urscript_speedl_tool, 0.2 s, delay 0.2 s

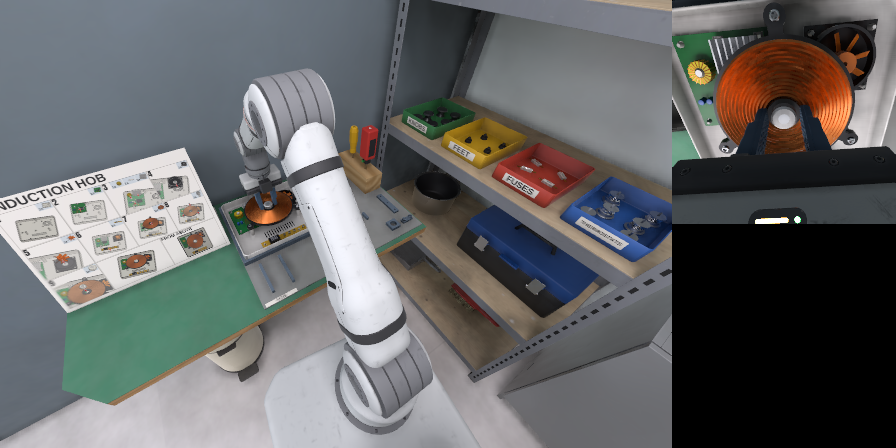R -222 581 608, 0 100 -1, 85 0 53, 34. Base. Camera 648, 0 75 66, 100 0 0

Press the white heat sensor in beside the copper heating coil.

speedl(in_tool([0.000, 0.000, -0.033, 0.00, 0.00, 0.00]), a=5)
rq_move(175)
set_base([0.000, 0.000, 0.00])
